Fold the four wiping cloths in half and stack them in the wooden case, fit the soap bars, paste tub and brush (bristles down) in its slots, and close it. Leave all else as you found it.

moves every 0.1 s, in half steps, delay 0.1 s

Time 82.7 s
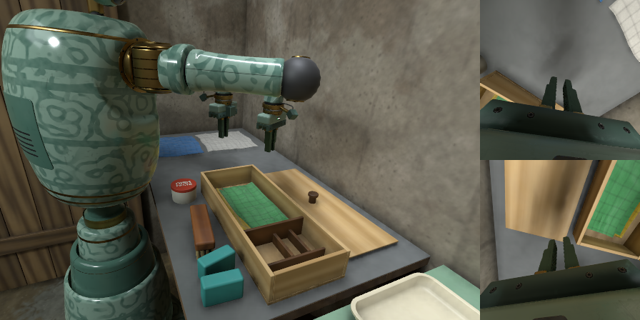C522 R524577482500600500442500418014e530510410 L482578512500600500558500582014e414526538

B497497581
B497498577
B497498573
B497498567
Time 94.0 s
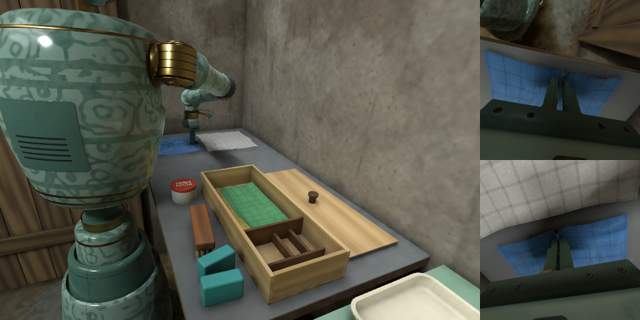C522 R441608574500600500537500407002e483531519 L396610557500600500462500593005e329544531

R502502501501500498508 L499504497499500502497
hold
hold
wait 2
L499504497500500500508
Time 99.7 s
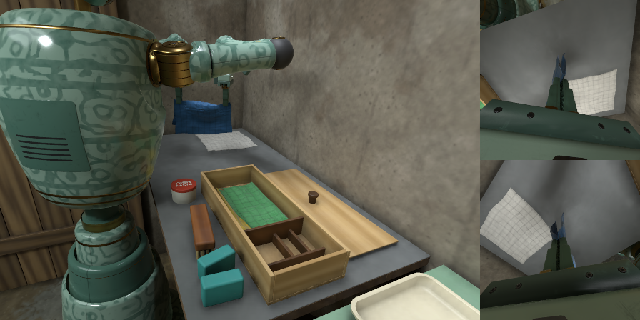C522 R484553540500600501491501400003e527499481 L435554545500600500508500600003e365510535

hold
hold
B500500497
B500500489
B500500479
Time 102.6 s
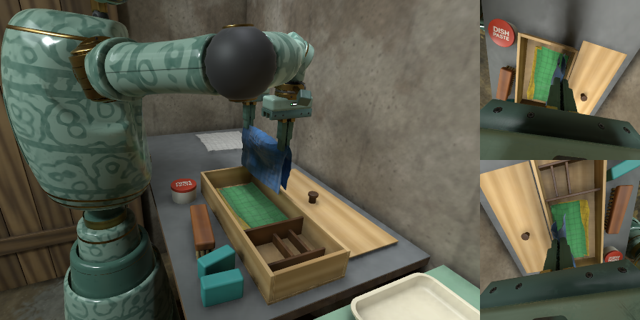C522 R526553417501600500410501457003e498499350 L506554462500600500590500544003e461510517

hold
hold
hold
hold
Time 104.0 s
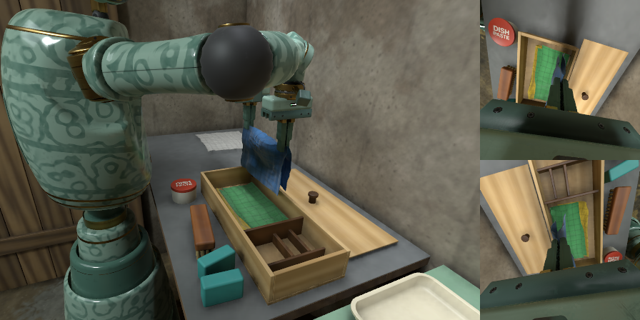C522 R526553417501600500410501457003e497499349 L506554461500600500590500543003e462510517

R502514497 L500512496
R502514497 L502512497
R502514497 L504514498
R502514497 L504516498
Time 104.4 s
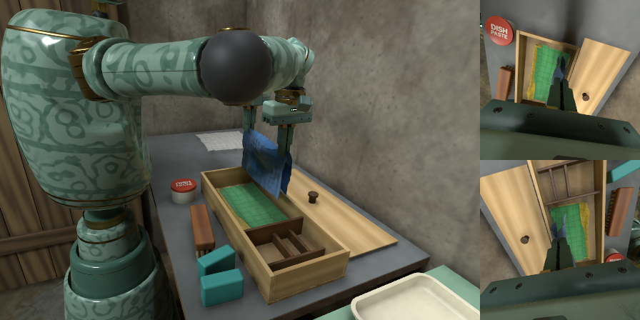C522 R527556416501600500410501457003e497500349 L507557460500600500590500543003e462512516

R505516496 L504516498
R506518497 L504516498
R504518500 L505518499
R503518502 L506520501
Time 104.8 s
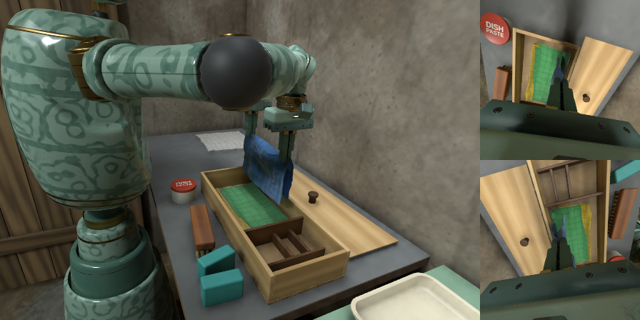C522 R528560415500600500410500457003e497502349 L508561460500600500590500543003e462514514

R506518501 L507520504
R510518503 L509518505
R513518505 L511518504
R513520505 L513520505
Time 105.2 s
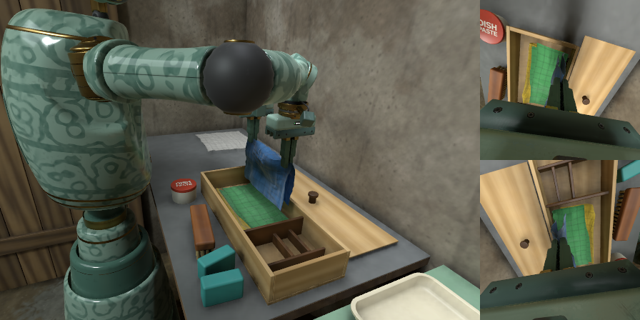C522 R530564416500600500410500457003e498504350 L510565460500600500590500543003e462517513

R513520505 L513520505
R510522503 L510520506
R503522502 L505522503
R500524500 L500526500
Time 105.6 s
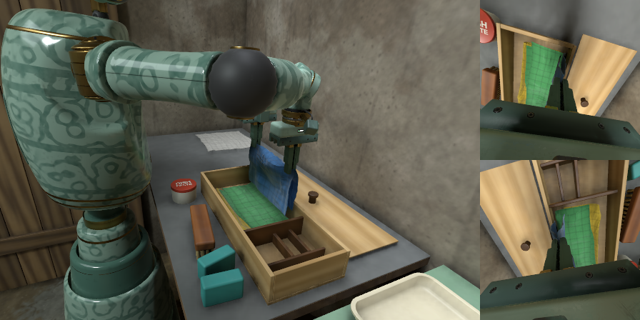C522 R532568417500600500410500457003e499506352 L512569462499600500590500543003e461520512

R497526498 L497526498
R493524496 L492524498
R487522495 L486522496
R481518493 L481518493
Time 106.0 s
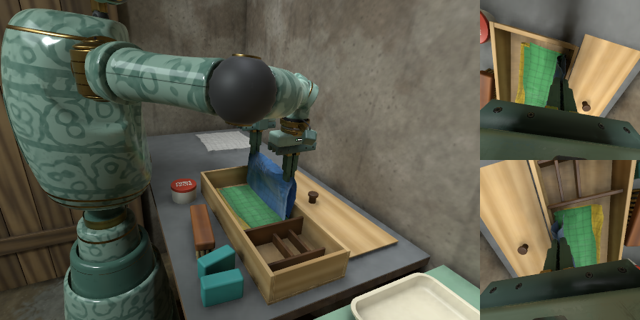C522 R531574417500600500410501457003e499508352 L511575461500600500590500543003e461523512

R477518491 L479518492
R477518491 L478518490
R477518491 L477518491
R480516491 L479518492
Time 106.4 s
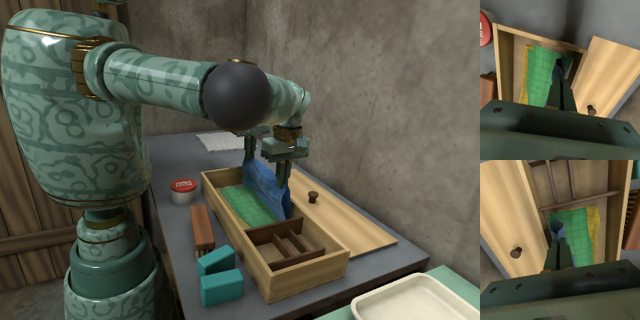C522 R527578415501600500410501457003e498510349 L507579459500600500590500543003e460526513

R477516491 L479518492
R480518491 L480518491
R479518492 L479518492
R479518492 L479518492
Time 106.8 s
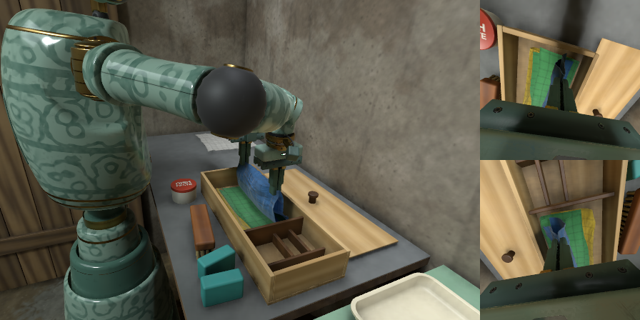C522 R523582413501600500410501457003e496511347 L503583457500600500590500543003e459529514

R479518492 L479518492
R482518492 L482518492
R482518492 L483518493
R482516492 L483516493
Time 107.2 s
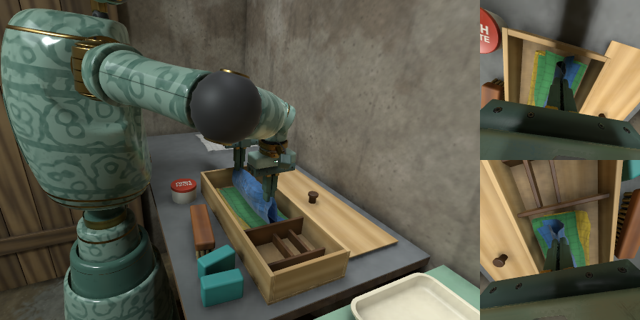C522 R519586411501600500410501457003e494512345 L499587456500600500590500543003e458531515

R483516493 L481516493
R483516493 L482518494
R483516493 L484518495
R485516494 L485516494
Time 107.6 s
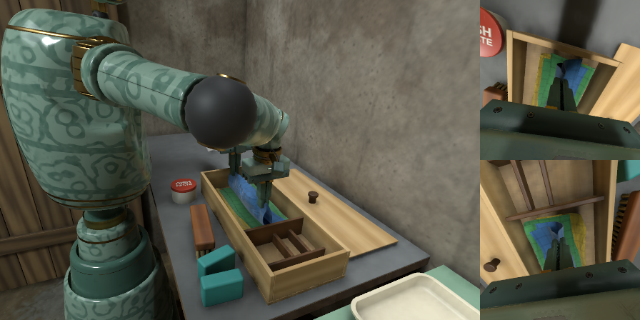C522 R516590410500600500410501457003e493514343 L496591454500600500590500543003e457534515

R484516495 L485514494
R485516494 L485514494
R485514494 L485514494e494518499
R487512495 L487514495
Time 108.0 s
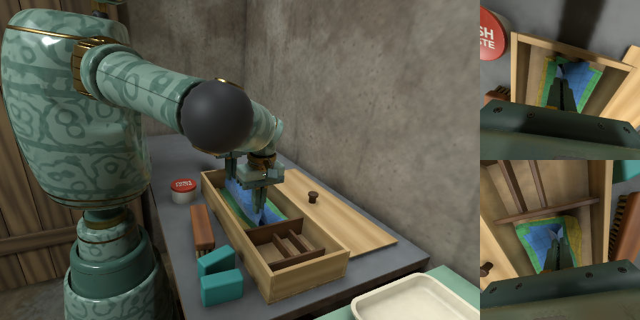C522 R513593409501600500410501457003e492515342 L493594453500600500590500543003e457536515

R487512495 L487512495
R487510495 L489510496
R487510495 L489510496
R489510496 L489510496
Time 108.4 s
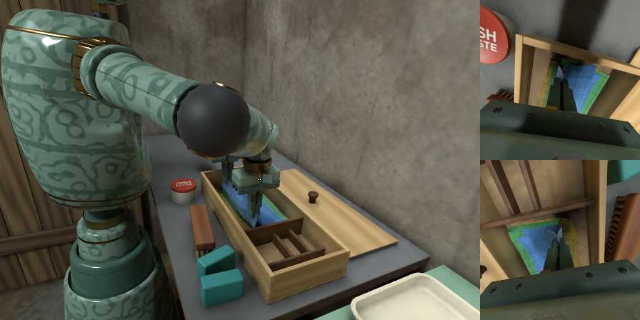C522 R510596408500600500410501457003e491516341 L490597452500600500590500543003e456539515

R490508497 L489508496
R492506498 L490506497
R495504497 L494504499
hold
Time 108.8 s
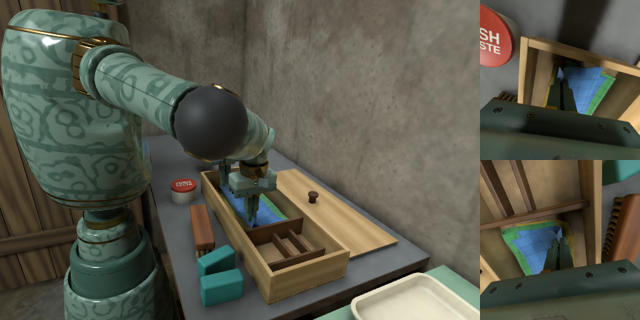C522 R508598407500600500409501457003e490517341 L488599451500600500590500543003e455540515

hold
hold
R496498500498500499500 L498500499
R492500498 L494502499
R490502497 L490502497
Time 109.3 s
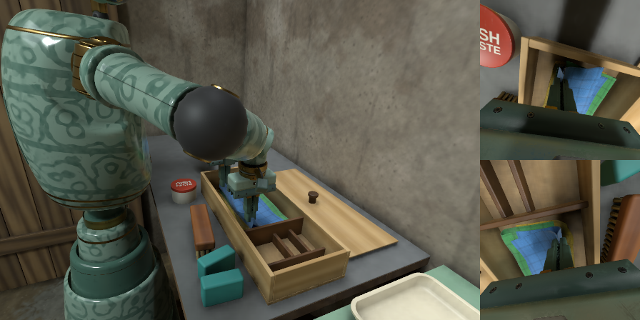C522 R508598407501600500410501457003e490517340 L488599451500600500590500543003e455541515

R489504496 L489502496
R487502495 L489502496
R487502495 L489502496
R489502496 L490502497
